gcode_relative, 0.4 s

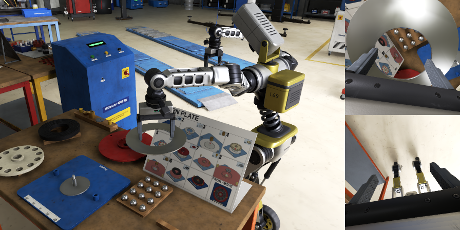R 404 -18 257, 0 0 -100, 0 -100 0, 110. L 13 737 258, 0 0 -100, 53 85 0, 100. Base. Camera -689 1304 793, 66 -60 -45, -67 -74 1

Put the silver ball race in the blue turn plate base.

T2 G91 G1 X0.0 Y0.0 Z0.0 A0.0 B0.0 C0.0 S110.0
M100 (base) 131.2 12.8 11.0
